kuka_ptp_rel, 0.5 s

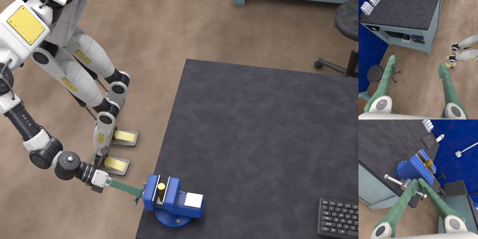R joints 82 100 -110 86 26 14 -147, 486 -787 1012, 91 1 -42, 37 -50 78, 0. L joints 93 116 -34 128 -66 52 -131, 327 449 1317, 38 -56 -73, -92 -20 -33, 124. Torso joints 501. Camera 887 -1603 2518, -17 59 -79, 98 21 -6

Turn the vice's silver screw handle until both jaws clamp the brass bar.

R: PTP_REL {A1 -6.31, A2 -10.51, A3 -8.66, A4 -9.51, A5 15.15, A6 -4.29, A7 6.36}
R: GRIP(0.3)
L: PTP_REL {A1 0.00, A2 0.16, A3 -0.31, A4 -0.24, A5 0.00, A6 0.08, A7 -0.43}
